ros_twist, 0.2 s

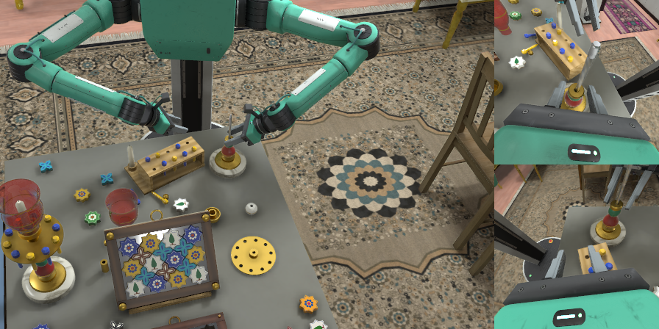R 442 -11 950, -38 67 -64, 87 50 1, 46. L 482 159 941, -14 -75 -64, -98 18 0, 44. Base. Camera 1793 105 2298, -66 6 -75, 1 100 7

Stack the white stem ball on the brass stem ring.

right_twist: {linear: {x: 0.000, y: 0.000, z: 0.000}, angular: {x: 0.00, y: 0.00, z: 0.00}}
right_gripper: {position: 0.046}
left_twist: {linear: {x: 0.006, y: 0.045, z: 0.041}, angular: {x: 0.00, y: 0.00, z: 0.00}}
left_gripper: {position: 0.044}
cmd_vel: {linear: {x: 0.000, y: 0.000}, angular: {z: 0.00}}
